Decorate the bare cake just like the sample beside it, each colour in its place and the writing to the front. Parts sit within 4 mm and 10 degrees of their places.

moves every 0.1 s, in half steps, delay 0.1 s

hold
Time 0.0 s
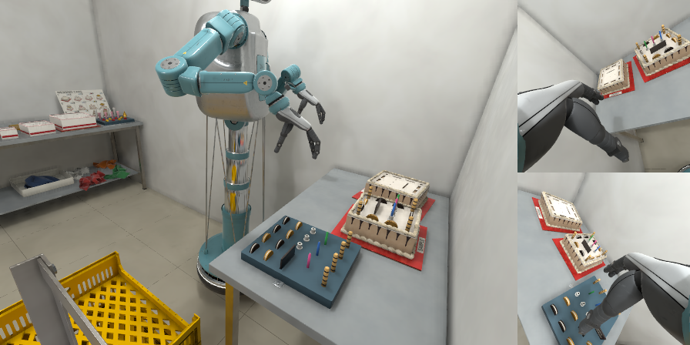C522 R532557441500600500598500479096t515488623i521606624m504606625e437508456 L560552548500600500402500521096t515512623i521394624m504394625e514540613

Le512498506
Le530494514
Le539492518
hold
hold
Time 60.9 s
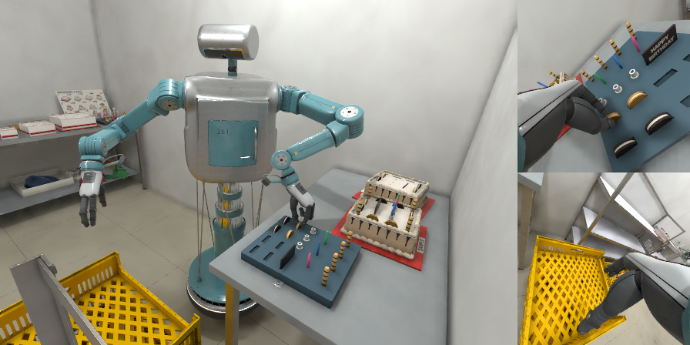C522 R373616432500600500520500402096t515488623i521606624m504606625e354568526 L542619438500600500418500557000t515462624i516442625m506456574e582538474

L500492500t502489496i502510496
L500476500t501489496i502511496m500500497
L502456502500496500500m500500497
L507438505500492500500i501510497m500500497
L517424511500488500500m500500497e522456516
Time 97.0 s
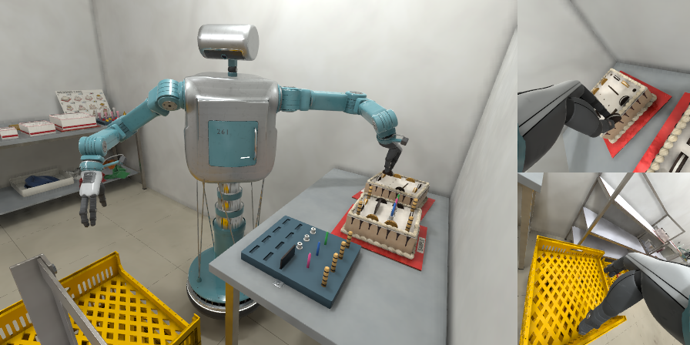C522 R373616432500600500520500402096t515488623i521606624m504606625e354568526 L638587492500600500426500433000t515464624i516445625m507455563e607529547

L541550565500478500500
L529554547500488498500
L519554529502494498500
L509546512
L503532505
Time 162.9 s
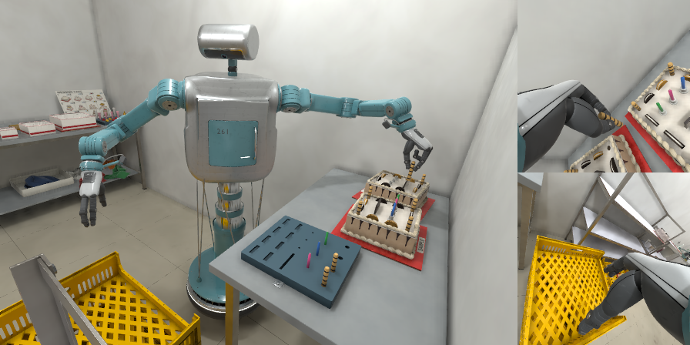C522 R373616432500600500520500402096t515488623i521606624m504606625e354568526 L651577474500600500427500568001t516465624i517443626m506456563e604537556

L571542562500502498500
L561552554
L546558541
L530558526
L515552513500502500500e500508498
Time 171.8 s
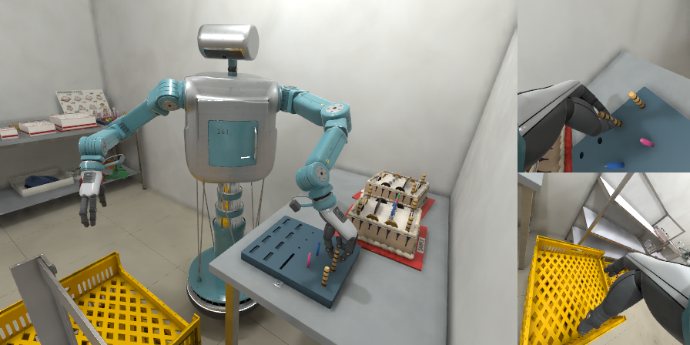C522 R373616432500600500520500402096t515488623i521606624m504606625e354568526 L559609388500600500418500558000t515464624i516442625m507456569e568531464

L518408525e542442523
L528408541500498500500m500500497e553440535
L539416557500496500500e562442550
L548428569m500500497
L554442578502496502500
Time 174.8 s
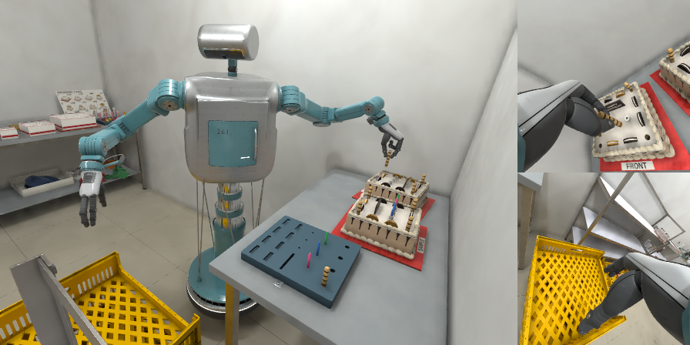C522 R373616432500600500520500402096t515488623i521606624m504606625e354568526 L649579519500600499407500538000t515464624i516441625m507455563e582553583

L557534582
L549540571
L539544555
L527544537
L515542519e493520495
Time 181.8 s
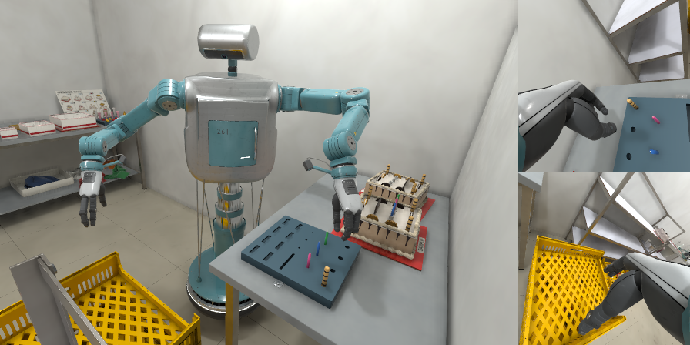C522 R373616432500600500520500402096t515488623i521606624m504606625e354568526 L555595383500600500481500598011t515471624i515434625m506456574e579525471

L459560435500504500500
L477568462
L493568485
L503558497
L504544499
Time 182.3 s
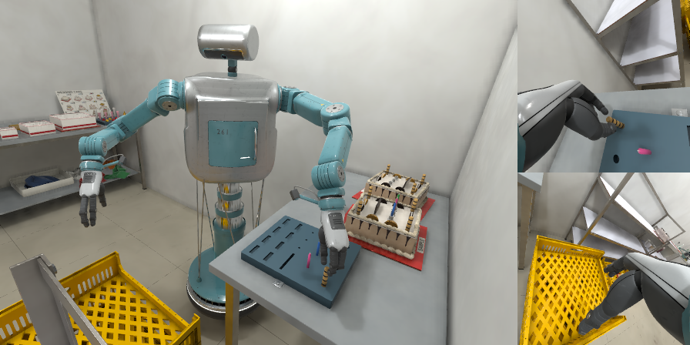C522 R373616432500600500520500402096t515488623i521606624m504606625e354568526 L549612374500600501483499599011t515471624i515434625m506456574e566537463

L502526500
L500512500
hold
hold
hold
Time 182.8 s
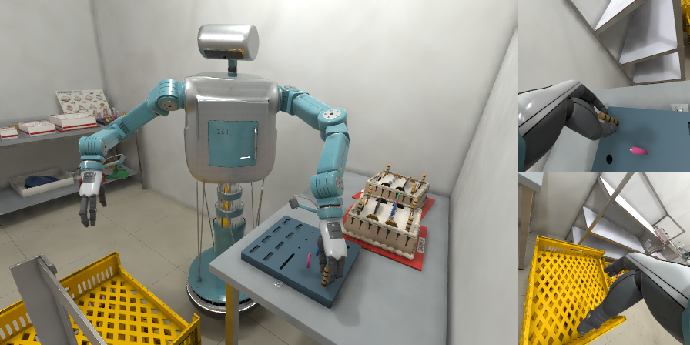C522 R373616432500600500520500402096t515488623i521606624m504606625e354568526 L549615374500600500483500599010t515471624i515435625m506456574e564540463

Lt500495500i500504500
L502500500
Lt500495500i500505500
Lt500495500i501505500
Lt500496500i501505500
Lt500495500i501505500
Lt500498499i500502499
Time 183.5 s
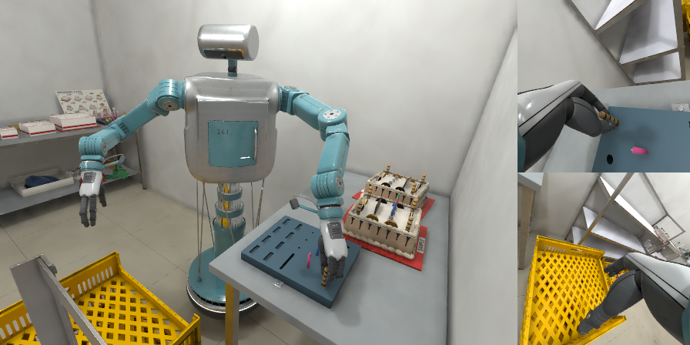C522 R373616432500600500520500402096t515488623i521606624m504606625e354568526 L549615374500600500483500599001t515465625i516441626m506456574e565540463

Lt500494498i500506498m500500498
Lt501490496i501509496m500500497
Li502510497
L500490500t501490497i502510497m500500497
L500476500m500500497
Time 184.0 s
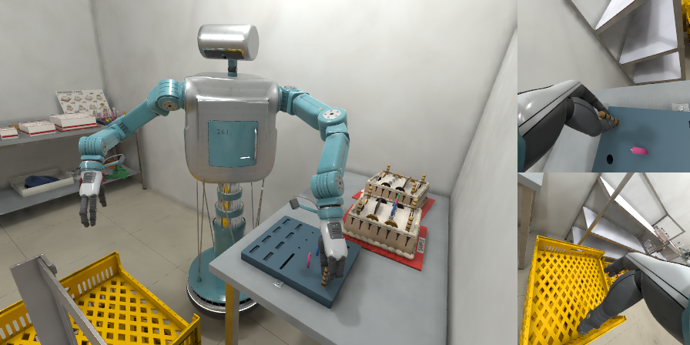C522 R373616432500600500520500402096t515488623i521606624m504606625e354568526 L549615374500600500483500599000t515464624i516442625m506456572e565539463

L502456502m500500497
L503436505500498500500t501490497m500500497e522452505
L512420516500494500500
L522412532500492500500m500500497
L532414552500492500500
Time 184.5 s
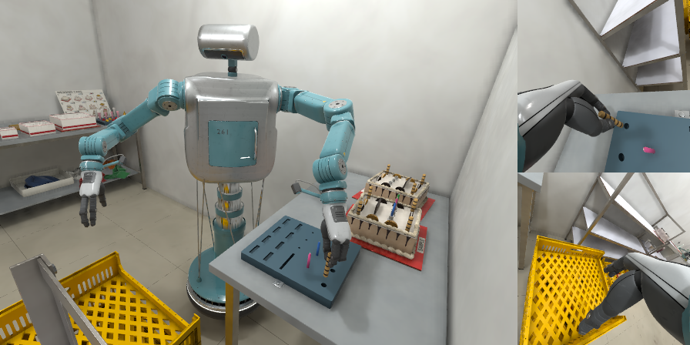C522 R373616432500600500520500402096t515488623i521606624m504606625e354568526 L551600377500600500480500598000t515464624i516442625m506456568e573527467

L542422569500492500500
L550436579500490500500m500500497e573446568
L556448584502488502500
L557458590502488502500
L557466592502488500500
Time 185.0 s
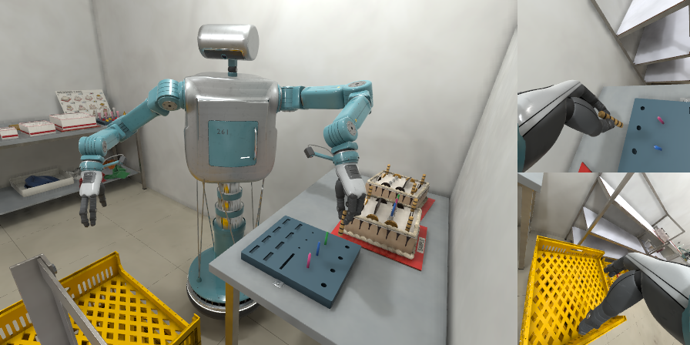C522 R373616432500600500520500402096t515488623i521606624m504606625e354568526 L563582396500600499471501596000t515464624i516442625m506456564e592515485

L560474593502488500500
L562478595502486500500
L563482597502486502500e545504599
L563486597502486502500
L563490597502486500500
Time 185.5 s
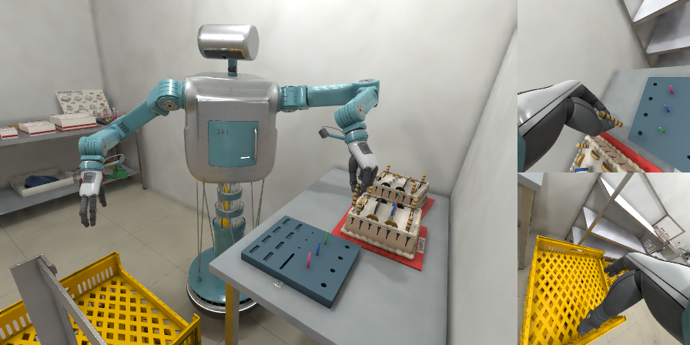C522 R373616432500600500520500402096t515488623i521606624m504606625e354568526 L580575423500600499459501591000t515464624i516442625m506456563e605516511

L563492597502486500500
L563494597502484500500
L562496595502484500500
L560496595502486500500
L560498595502486500500
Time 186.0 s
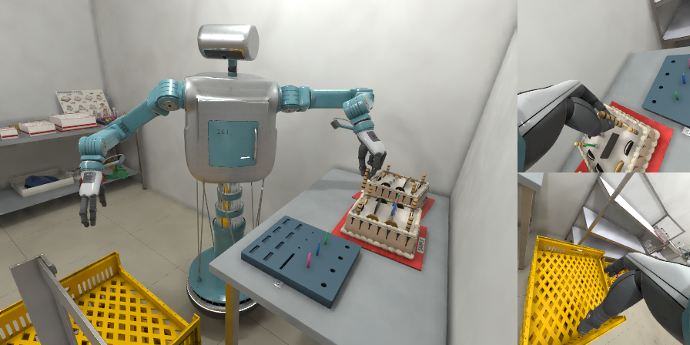C522 R373616432500600500520500402096t515488623i521606624m504606625e354568526 L595573446500600499448501585000t515464624i516442625m506456563e608528540

L563500597502486500500
L563502597502486500500e468564593
L561504597500486500500e458564587
L560506595500488500500e452556580
L562510595502488500500e450546577
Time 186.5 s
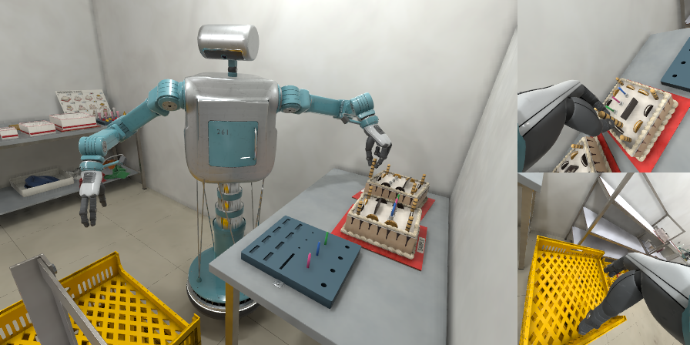C522 R373616432500600500520500402096t515488623i521606624m504606625e354568526 L613573475500600499437501578000t515464624i516442625m506456563e599544565

L562514595502488500500e448536569
L560518593502488500500e446536561
L560522593500490500500
L557532590500492500500
L553542582502492500500
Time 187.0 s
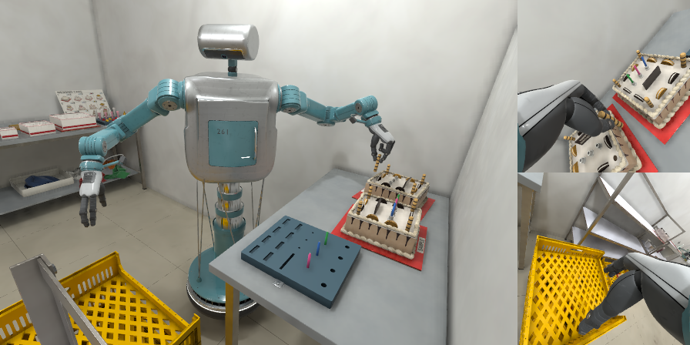C522 R373616432500600500520500402096t515488623i521606624m504606625e354568526 L628578497500600499430500572000t515464624i516442625m506456563e584553581

L544550568502494500500e461520527
L531556548500496500500t502490497m500499499e467524518
L519556531e475520510
L509548514e486506509
L503534505e494492510
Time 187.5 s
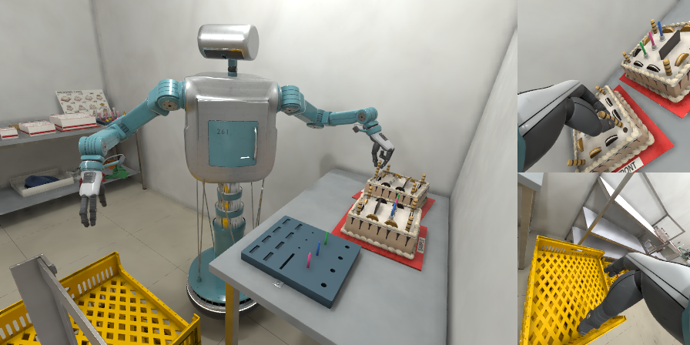C522 R373616432500600500520500402096t515488623i521606624m504606625e354568526 L636593512499600500428500569000t516464624i516442625m506455562e577557586

L502518502e500484508
L500506500e501486506
hold
L500500500
hold
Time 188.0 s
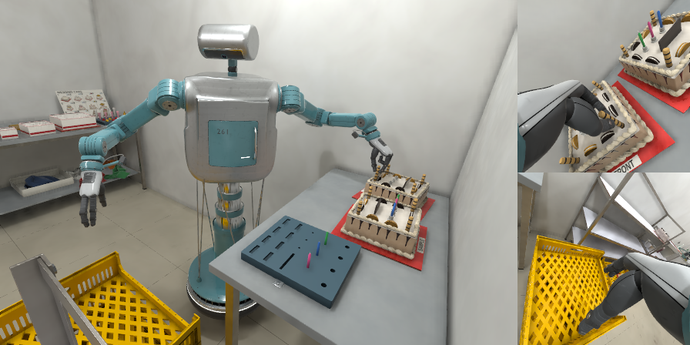C522 R373616432500600500520500402096t515488623i521606624m504606625e354568526 L637595512500600500428500569000t516464624i516442625m506455562e577554587

hold
L500502500
L502504500
L504508499
L502510500e500496502
L500512500e501490504
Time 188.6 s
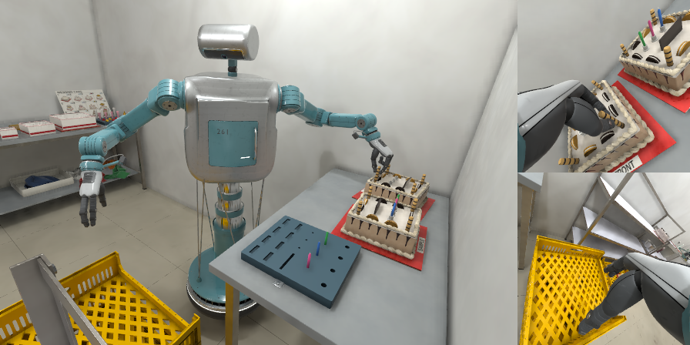C522 R373616432500600500520500402096t515488623i521606624m504606625e354568526 L637597512500600500428500569000t516464624i516442625m506455562e577554587

L500512500e501490504
L500512500e502492502
L500510502e500494502
L498510502e497496505
L498512500e498498502
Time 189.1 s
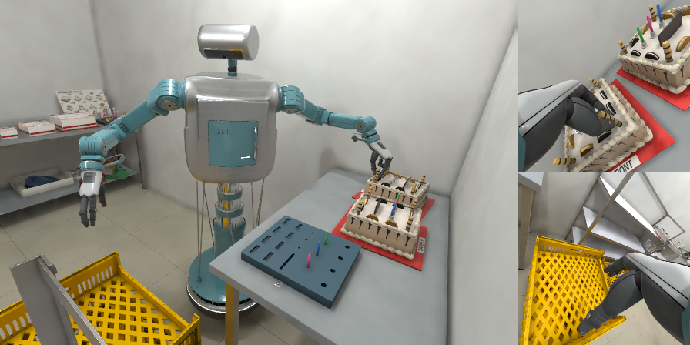C522 R373616432500600500520500402096t515488623i521606624m504606625e354568526 L637600512500600500428500569000t516464624i516442625m506455562e577552588

L498512500e500496502
L500512500e499494504
L498512500e500494502
L498510500e498498502
L500506500e500500500
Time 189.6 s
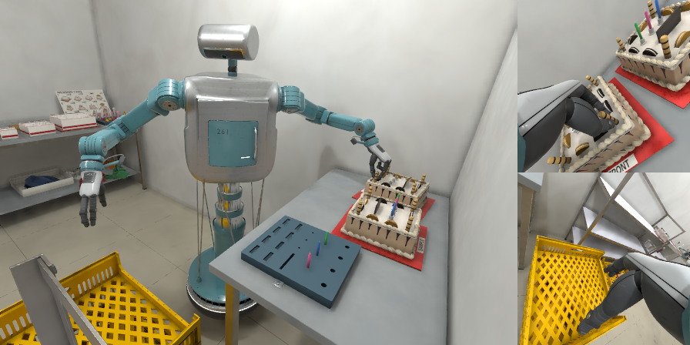C522 R373616432500600500520500402096t515488623i521606624m504606625e354568526 L637603512500600500428500569000t516464624i516442625m506455562e577551588

Le500496502
L500500500
hold
Lt502493498i501508498
Lt500498499i500503499
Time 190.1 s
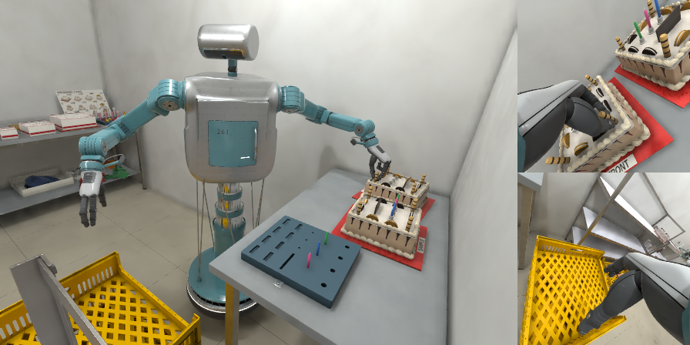C522 R373616432500600500520500402096t515488623i521606624m504606625e354568526 L637603512500600500428500569001t516464624i516442626m506455562e577551588

Lt500501500i500499500e504488501
L500500500500498500500t500501500e505482503
L500498500t500501500i500498500e503480505
L500494500t500502500i500498500
L500488500t500503500i500497500
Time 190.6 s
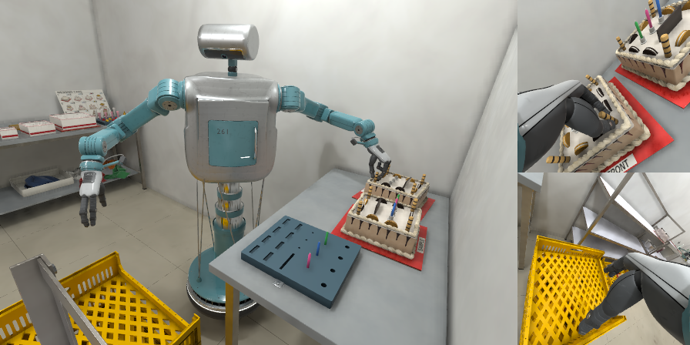C522 R373616432500600500520500402096t515488623i521606624m504606625e354568526 L637603512500600500427500568004t516466624i516440626m506455562e578547589

L500474500m500500501
L498460498i499499500m500500502
L489444488t499501500m500501507
L477436470i499500500m500501505e511486495
L459446446m500501507e523494483
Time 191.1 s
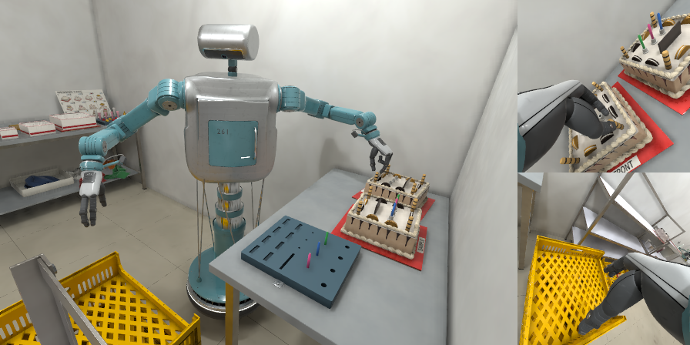C522 R373616432500600500520500402096t515488623i521606624m504606625e354568526 L633589508500600500427500568007t515469624i515437626m507456568e580543589

L443462427500498500500m500499504e534496470
L434476414500496500500e544496459
L431484413m500500502e552492447
L431490411500498500500e557490436
L431492411500496500500m500500502
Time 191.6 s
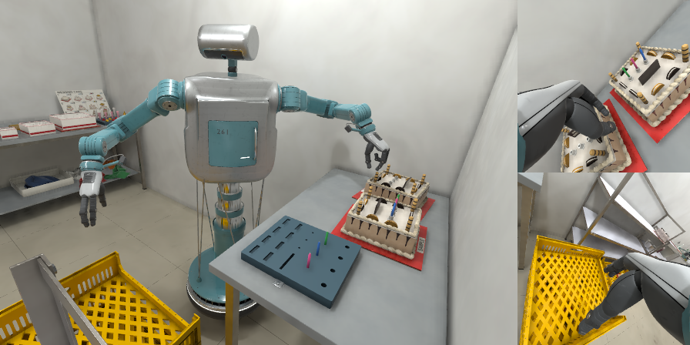C522 R373616432500600500520500402096t515488623i521606624m504606625e354568526 L616584485500600500425500566007t515469624i515437626m507456572e592542577

L431494411m500500502
L429498411500496500500
L429500411500496502500
L429500411500496502500
L431502411498496500500
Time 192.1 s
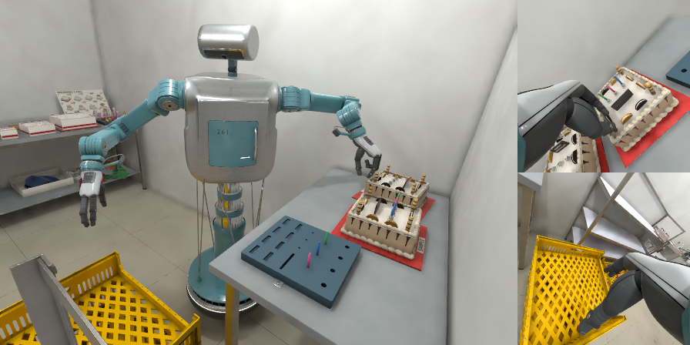C522 R373616432500600500520500402096t515488623i521606624m504606625e354568526 L599583464500600501423500564007t515469624i515437626m507456574e607532548

L431502411498496500500
L429504411500496500500e503452358
L429506411500496500500e484456356
L431506411498496500500e472466367
L429510411e462478375
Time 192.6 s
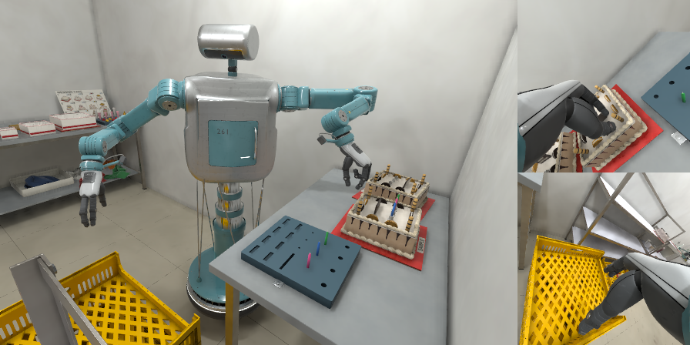C522 R373616432500600500520500402096t515488623i521606624m504606625e354568526 L579585438500600500420500560007t515469624i515437626m507456574e606521511

L429512411500498500500e451486380
L429516411500496500500e442496386
L431522413e436500397
L434530416498498500500
L435538418498498500500
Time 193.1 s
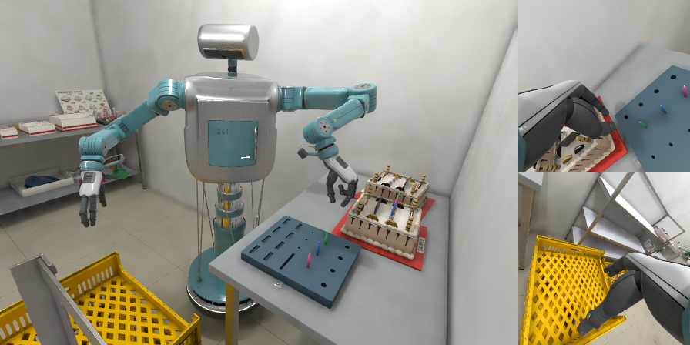C522 R373616432500600500520500402096t515488623i521606624m504606625e354568526 L562590417500600500419500558007t515469624i515437626m507456574e590520482

L438550424
L452566439
L468578456498500500500
L485580477e466544477
L496572493e479536486
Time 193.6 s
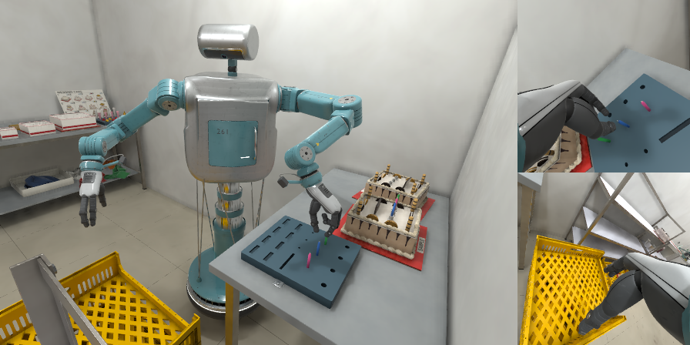C522 R373616432500600500520500402096t515488623i521606624m504606625e354568526 L551610403500600500418500557007t515469624i515437626m507456574e575531468

L500556500
L500542502500500500500
L502524500
L500512500
L500504500
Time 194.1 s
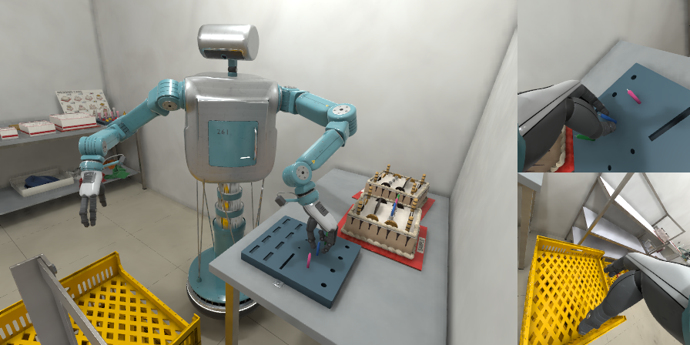C522 R373616432500600500520500402096t515488623i521606624m504606625e354568526 L551618403500600500418500557007t515469624i515437626m507456574e573536467

hold
hold
Lt500497500i500504500
Lt500495500i501506500
Lt500495500i501506500
Lt500495500i501506500
